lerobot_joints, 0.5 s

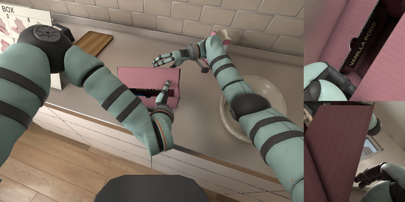R joints 62 18 -10 43 142 -112 -66, 574 -47 92, 5 70 -71, -39 67 64, 81, tips 13 -8 104, 18 87 105, 3 87 105. L joints 100 20 -104 124 56 -121 -19, 436 -51 134, 92 -29 28, -29 1 96, 0, tips 11 -28 103, 18 -39 104, 5 -41 103. Torso joints 263. Base. Head 0 49. Camera 125 -1 489, 57 0 -82, 0 -100 0
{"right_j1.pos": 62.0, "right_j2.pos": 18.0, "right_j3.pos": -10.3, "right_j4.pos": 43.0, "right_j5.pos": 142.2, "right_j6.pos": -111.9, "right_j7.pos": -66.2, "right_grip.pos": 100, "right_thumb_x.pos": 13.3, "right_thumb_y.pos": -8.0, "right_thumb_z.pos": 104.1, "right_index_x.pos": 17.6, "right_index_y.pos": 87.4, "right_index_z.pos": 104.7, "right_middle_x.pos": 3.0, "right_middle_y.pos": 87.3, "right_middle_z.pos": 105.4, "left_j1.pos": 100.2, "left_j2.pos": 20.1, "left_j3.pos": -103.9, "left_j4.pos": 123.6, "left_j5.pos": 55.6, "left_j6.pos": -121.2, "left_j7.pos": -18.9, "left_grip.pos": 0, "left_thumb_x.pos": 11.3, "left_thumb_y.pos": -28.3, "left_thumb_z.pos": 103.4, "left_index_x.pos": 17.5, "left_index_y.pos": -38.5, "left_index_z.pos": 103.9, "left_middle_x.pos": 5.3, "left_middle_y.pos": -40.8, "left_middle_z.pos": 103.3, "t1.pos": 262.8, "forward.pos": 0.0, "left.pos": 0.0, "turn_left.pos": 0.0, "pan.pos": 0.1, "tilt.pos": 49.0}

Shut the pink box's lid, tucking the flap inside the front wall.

{"right_j1.pos": 57.7, "right_j2.pos": 18.8, "right_j3.pos": -10.6, "right_j4.pos": 52.5, "right_j5.pos": 136.8, "right_j6.pos": -104.8, "right_j7.pos": -64.4, "right_grip.pos": 95, "right_thumb_x.pos": 22.9, "right_thumb_y.pos": -2.5, "right_thumb_z.pos": 106.0, "right_index_x.pos": 17.5, "right_index_y.pos": 87.5, "right_index_z.pos": 104.7, "right_middle_x.pos": 3.1, "right_middle_y.pos": 87.5, "right_middle_z.pos": 105.4, "left_j1.pos": 100.6, "left_j2.pos": 22.1, "left_j3.pos": -101.3, "left_j4.pos": 124.6, "left_j5.pos": 59.1, "left_j6.pos": -110.0, "left_j7.pos": -24.9, "left_grip.pos": 0, "left_thumb_x.pos": 11.5, "left_thumb_y.pos": -27.3, "left_thumb_z.pos": 103.4, "left_index_x.pos": 17.5, "left_index_y.pos": -39.5, "left_index_z.pos": 103.8, "left_middle_x.pos": 5.2, "left_middle_y.pos": -42.8, "left_middle_z.pos": 103.6, "t1.pos": 262.7, "forward.pos": 0.0, "left.pos": 0.1, "turn_left.pos": 0.0, "pan.pos": 0.0, "tilt.pos": 49.0}
